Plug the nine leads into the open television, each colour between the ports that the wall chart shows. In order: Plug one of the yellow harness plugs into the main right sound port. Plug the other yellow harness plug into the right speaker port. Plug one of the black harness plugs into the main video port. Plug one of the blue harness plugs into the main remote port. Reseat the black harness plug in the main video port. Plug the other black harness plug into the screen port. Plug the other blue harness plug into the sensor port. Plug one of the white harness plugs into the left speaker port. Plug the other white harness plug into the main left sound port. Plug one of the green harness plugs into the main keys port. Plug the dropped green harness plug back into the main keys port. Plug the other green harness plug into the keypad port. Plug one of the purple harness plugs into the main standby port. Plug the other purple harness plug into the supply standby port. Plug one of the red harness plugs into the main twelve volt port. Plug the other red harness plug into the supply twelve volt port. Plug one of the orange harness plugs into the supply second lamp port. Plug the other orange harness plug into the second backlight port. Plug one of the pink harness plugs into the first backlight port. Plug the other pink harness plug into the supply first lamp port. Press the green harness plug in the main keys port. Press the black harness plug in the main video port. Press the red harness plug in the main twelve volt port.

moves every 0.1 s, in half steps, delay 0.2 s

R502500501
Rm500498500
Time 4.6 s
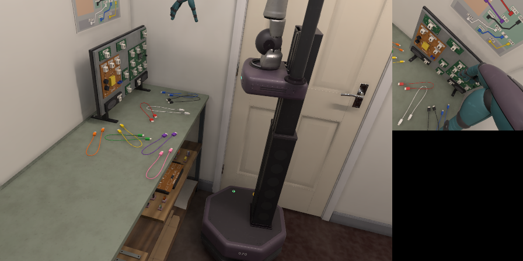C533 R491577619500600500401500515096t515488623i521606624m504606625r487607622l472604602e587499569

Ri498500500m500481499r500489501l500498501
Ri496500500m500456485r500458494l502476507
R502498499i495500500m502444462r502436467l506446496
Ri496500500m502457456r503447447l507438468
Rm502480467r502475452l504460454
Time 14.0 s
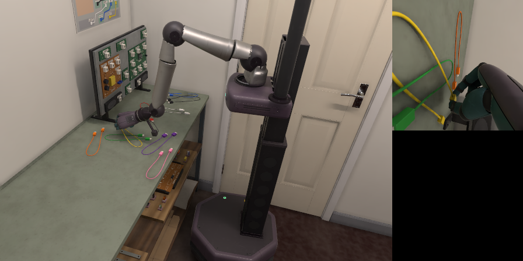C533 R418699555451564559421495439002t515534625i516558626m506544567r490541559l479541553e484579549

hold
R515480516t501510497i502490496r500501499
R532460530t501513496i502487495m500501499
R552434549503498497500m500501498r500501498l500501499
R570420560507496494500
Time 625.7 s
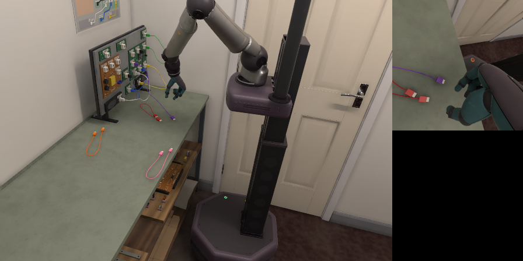C533 R479670588465592486580538547018t515524625i515570625m506543574r490540566l478539560e505547527

R509554537477466471500e440566551
R506560542475466472500e438580552
R506566548475468472500e438588558
R505570551474470474500e442594565
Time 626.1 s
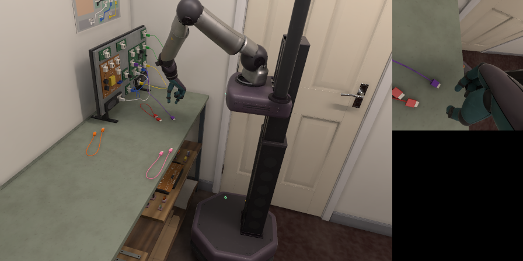C533 R481679592484594469576532557018t515524625i515570625m506543574r490540566l478539560e496557535

R508570541477476480500e453590552
R510566526483482486500e464582534
R512546511e478558511
R507524504
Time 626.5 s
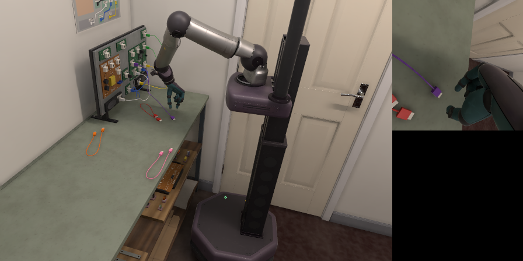C533 R483690599502590456571530564018t515524625i515570625m506543574r490540566l478539560e487571544

hold
R502500501500500500500
hold
hold
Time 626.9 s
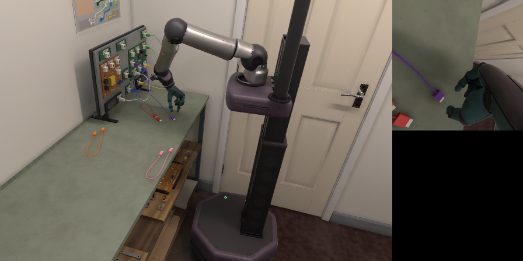C533 R483693599504589455570530564018t515524625i515570625m506543574r490540566l478539560e486575544

hold
R496506501498500488500
R490514503498502473500e484566496
R486522502497502463500e479600494
R486524502498502457500e481610499
R485524500498502457500e486610508
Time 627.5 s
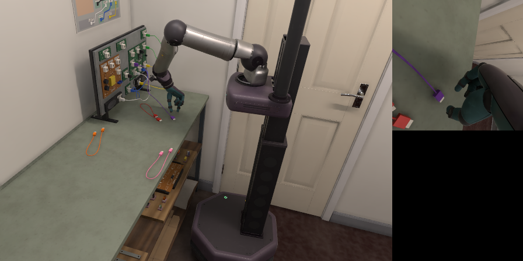C533 R483694599510588454573525564018t515524625i515570625m506543574r490540566l478539560e484583543

R486524502498502457500
R486526502496502459500
R488528502497502461500e499598540
R492530502498502471500e502586535
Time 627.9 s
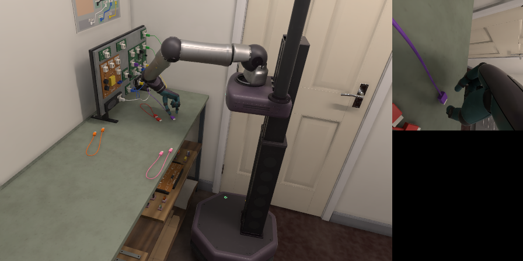C533 R481698599531583453578507563018t515524625i515570625m506543574r490540566l478539560e482599546

R497532503t500507500i500495500e504564526
R499524502e503534518
R501514502i500495500
Rt500506500i500495500
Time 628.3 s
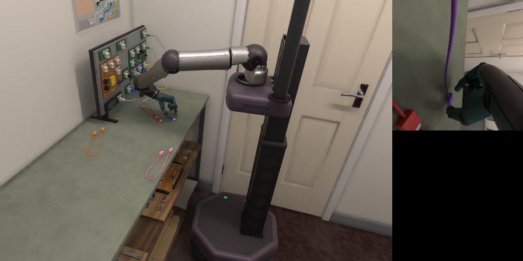C533 R480703599543576451578496562014t515527625i515568626m506543574r490540566l478539560e483611550

Rt500505500i500495500
Rt500506500i500495500
Rt501502499i500498499
Rt501507498i501494498m500500499r500500499l500500499
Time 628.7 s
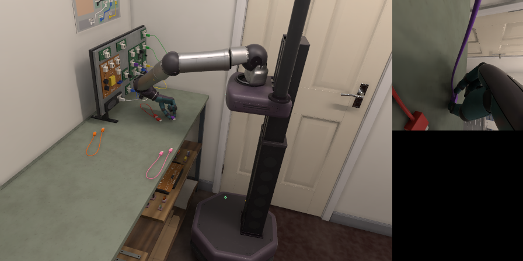C533 R479704599543576451578496562006t515532625i515563626m506543574r490540566l478539560e483611551

R502498501t502511496i502489496m500500497r500500497l501500497
R502492501t501510497i501491498
R502482501t501506498i500495499m500500497r500500497
R502468499m500500497r500500497l501500497
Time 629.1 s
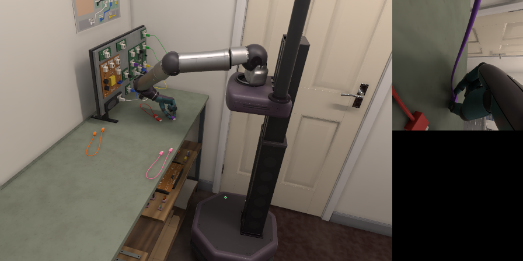C533 R479704599543576451578496562004t515533625i516562625m506543573r490540564l479539558e483611551

R502460499i501494498m500500497
R502466499m500500497r500501498l500501498
hold
Rm500501498l500501499
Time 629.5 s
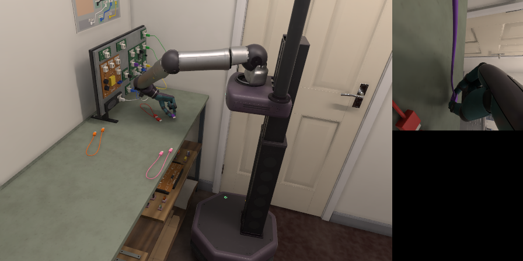C533 R479699599542576451578496562005t515533624i515562625m506544569r490540561l479539555e482607549

Rr499501499l500501499
hold
hold
R496480495500502506500t501510497i501491497m500500499r500501499
R492458486500502513500t501512496i501488496m500500498r500501498l500501499
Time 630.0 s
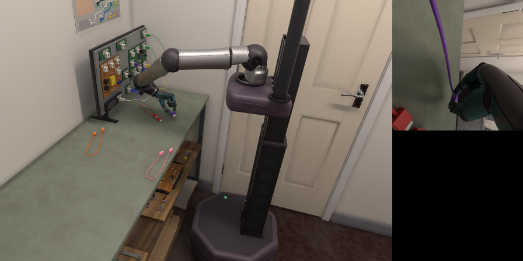C533 R479698599543576451578496562005t515533624i516562625m507545567r490541559l479541554e482607549

R491438469502504527500t501513496i502488496m500500497l500501498
R496432457505508536500r500501498
R497434449505510544500m500500498r500501498l500500498
R499436448505512546500
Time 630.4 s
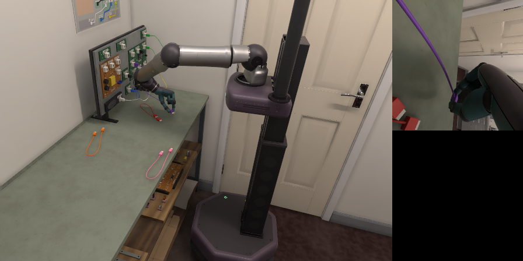C533 R477690596532581451580505560004t515534624i516562625m507545564r490542557l478542552e483596542

R500440450505514546500
R499444454505516546500m500500499
R499448456505518544500t502513496i502487496
R497450461507518544500t501512496i501488496
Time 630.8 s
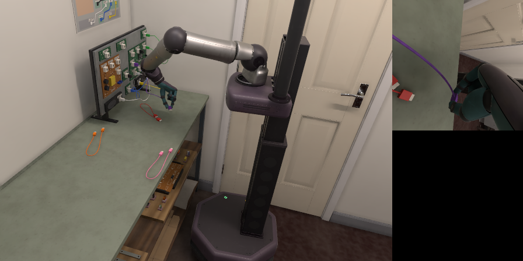C533 R476681587506588452580524555004t515534624i516562625m507545563r490543556l478541551e488577532

R495454464507520544500
R494456466507522544500
R493458471504524543500
R492460473504526543500
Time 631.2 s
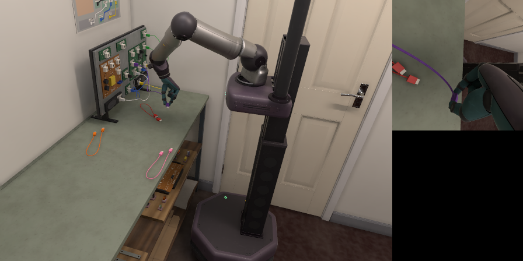C533 R474674581479588457578542547004t515534624i515561625m507545563r490543556l478541551e496562525

R491462476506526540500
R489464478506528540500
R488466481506530540500
R487468485506530540500
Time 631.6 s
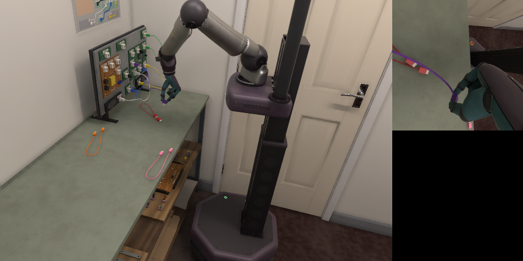C533 R471667577454581464572558538004t515534624i515561625m507545563r490543556l478541551e504551521

R486472488505532538500
R483472491505532536500
R481474493505534536500
R478476496505534536500e532474495
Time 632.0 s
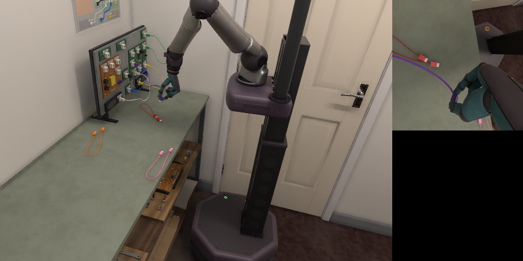C533 R467662575432570477564572528004t515534624i515561625m507545563r490543556l478541551e512543520

R479478498504536534500e527480492
R475478501501536533500e521488487
R475478506501538533500e516496485
R471480509501538533500
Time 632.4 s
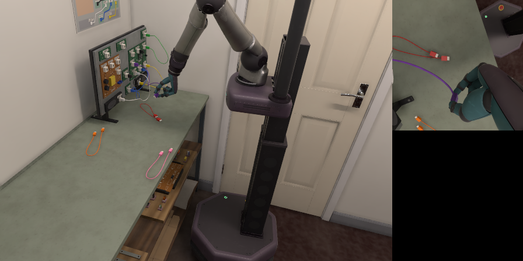C533 R462658575417555493554582518004t515534624i515561625m507545563r490543556l478541551e516539519

R470482513503540530500
R469484515503540530500
R464484519502540529500
R463486522502540529500
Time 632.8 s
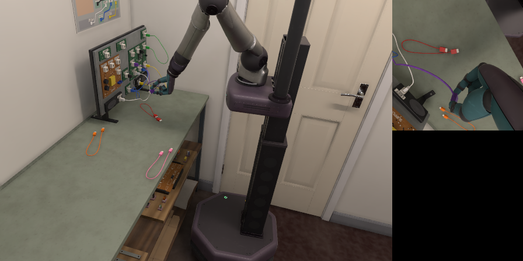C533 R457654577409540513541591509004t515534624i515561625m507545563r490543556l478541551e518541515

R457486525502542527500t502512497
R455488530502542527500
R451490533499544525500
R448492536499544525500
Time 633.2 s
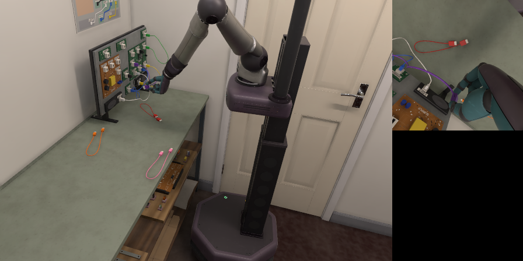C533 R450652582410526534529596502004t515534624i515561625m507545563r490543556l478541551e516548508

R446492541501544523500
R442492544500544521500
R438494550500546521500t501514496i502487496
R433494555499546519500t501512496i502488496
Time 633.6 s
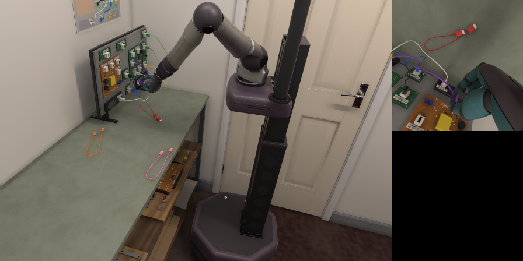C533 R441650589418515556516599497004t515534624i515561625m507545563r490543556l478541551e512554505

R425494562501546518500
R419494564501544516500
R416490554500534513500
R425486541500522506500t501513496i502487496
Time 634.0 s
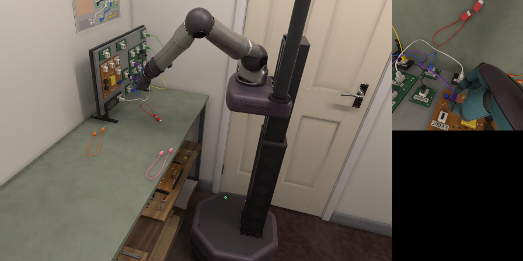C533 R430649599434507575504600494004t515534624i515561625m507545563r490543556l478541551e505560511

R449486524
R474490512t502516495i503484495
R493494504t501514496i502486496
Rt501512496i502488496
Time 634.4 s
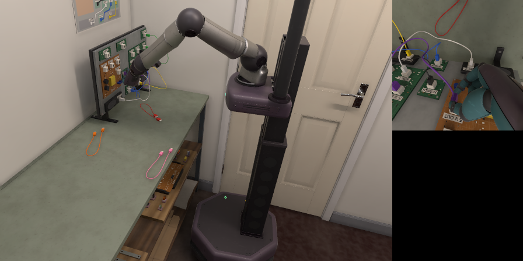C533 R420648604442505581501600494004t515534624i516561625m507545563r490543556l478541551e499560519

hold
hold
R497500503501500502500
R493500504501502504500
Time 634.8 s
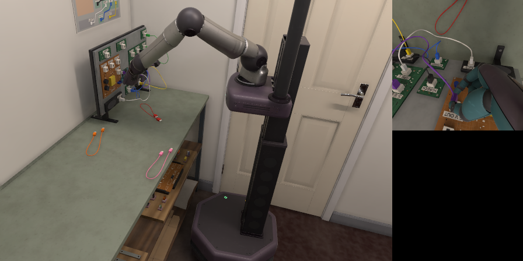C533 R419647604441505581501600494004t515533624i516561625m507545563r490543556l478541551e499560520

R489500505
R491500505
R493500504
R495500504
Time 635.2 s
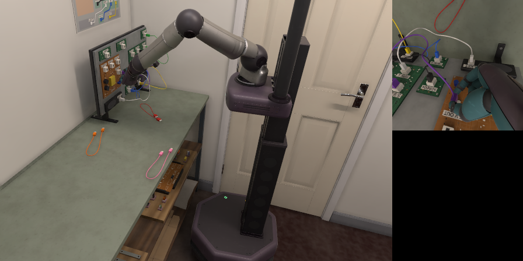C533 R418647605442504581500600495004t515533624i516561625m507545563r490543556l478541551e498562519

R493498504501500498500
R491496505501500496500
R489496505502498493500t502514496i502487496
R489496505t501516495i502485495
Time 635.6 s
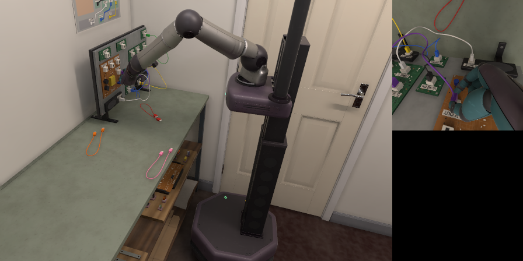C533 R417648605442504582501600495004t515533624i516561625m507545563r490543556l478541551e498562521

R487496506503498495500t501519494i502482494
R485496505503500495500t501521492i503480492
Rt501523491i504477491
Rt501525490i505474489
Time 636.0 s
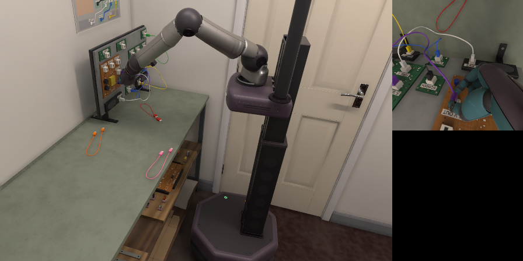C533 R416647605442505582504600496004t517534624i515561625m507545563r490543556l478541551e497561523

R491496505500498500500t500525490
hold
hold
R489496505501498498500
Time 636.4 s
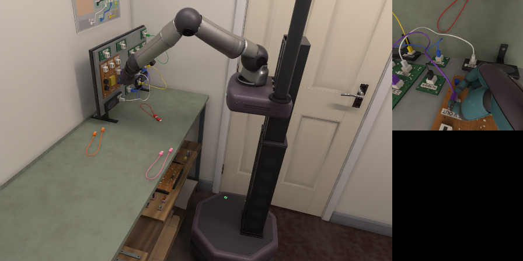C533 R416647605443506582505600497003t517535624i515561625m507545563r490543556l478541551e497561524

R487496506503498495500
R485496506
R485496506t499524490
R488498508
hold
